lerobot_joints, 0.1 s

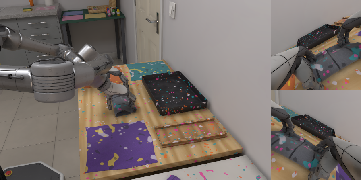R joints 83 52 -87 104 -129 57 -92, 635 -90 828, 2 16 -99, 100 0 2, 81, tips 11 2 134, 25 99 136, 6 99 135, -11 100 132. L joints 49 37 -57 117 27 -85 80, 634 61 828, 2 -16 -99, -100 0 -2, 85, tips 10 -1 134, 25 -101 136, 6 -101 135, -12 -102 132. Torso joints 631. Base. Camera 524 -1008 1427, 17 85 -49, 97 -22 -4
{"right_j1.pos": 83.1, "right_j2.pos": 52.1, "right_j3.pos": -87.4, "right_j4.pos": 104.1, "right_j5.pos": -128.8, "right_j6.pos": 56.8, "right_j7.pos": -91.7, "right_grip.pos": 78, "right_thumb_x.pos": 10.7, "right_thumb_y.pos": 2.5, "right_thumb_z.pos": 133.9, "right_index_x.pos": 24.9, "right_index_y.pos": 99.4, "right_index_z.pos": 135.8, "right_middle_x.pos": 6.4, "right_middle_y.pos": 99.5, "right_middle_z.pos": 135.5, "right_ring_x.pos": -11.3, "right_ring_y.pos": 100.0, "right_ring_z.pos": 131.6, "left_j1.pos": 48.9, "left_j2.pos": 37.3, "left_j3.pos": -57.3, "left_j4.pos": 116.8, "left_j5.pos": 27.1, "left_j6.pos": -84.9, "left_j7.pos": 79.6, "left_grip.pos": 82, "left_thumb_x.pos": 10.4, "left_thumb_y.pos": -0.6, "left_thumb_z.pos": 134.0, "left_index_x.pos": 25.1, "left_index_y.pos": -101.5, "left_index_z.pos": 135.6, "left_middle_x.pos": 6.5, "left_middle_y.pos": -101.2, "left_middle_z.pos": 135.2, "left_ring_x.pos": -11.5, "left_ring_y.pos": -101.8, "left_ring_z.pos": 131.5, "t1.pos": 630.8, "forward.pos": 0.0, "left.pos": 0.0, "turn_left.pos": 0.0}

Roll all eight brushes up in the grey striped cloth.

{"right_j1.pos": 82.9, "right_j2.pos": 52.0, "right_j3.pos": -87.4, "right_j4.pos": 104.0, "right_j5.pos": -129.1, "right_j6.pos": 56.8, "right_j7.pos": -91.6, "right_grip.pos": 78, "right_thumb_x.pos": 10.4, "right_thumb_y.pos": 2.6, "right_thumb_z.pos": 133.9, "right_index_x.pos": 24.8, "right_index_y.pos": 99.6, "right_index_z.pos": 135.8, "right_middle_x.pos": 6.4, "right_middle_y.pos": 99.3, "right_middle_z.pos": 135.5, "right_ring_x.pos": -11.3, "right_ring_y.pos": 99.8, "right_ring_z.pos": 131.5, "left_j1.pos": 48.8, "left_j2.pos": 37.3, "left_j3.pos": -57.3, "left_j4.pos": 116.7, "left_j5.pos": 26.9, "left_j6.pos": -84.6, "left_j7.pos": 79.5, "left_grip.pos": 82, "left_thumb_x.pos": 10.4, "left_thumb_y.pos": -1.6, "left_thumb_z.pos": 134.0, "left_index_x.pos": 25.0, "left_index_y.pos": -101.7, "left_index_z.pos": 135.6, "left_middle_x.pos": 6.4, "left_middle_y.pos": -101.5, "left_middle_z.pos": 135.2, "left_ring_x.pos": -11.5, "left_ring_y.pos": -102.0, "left_ring_z.pos": 131.5, "t1.pos": 630.8, "forward.pos": -0.1, "left.pos": 0.0, "turn_left.pos": 0.0}
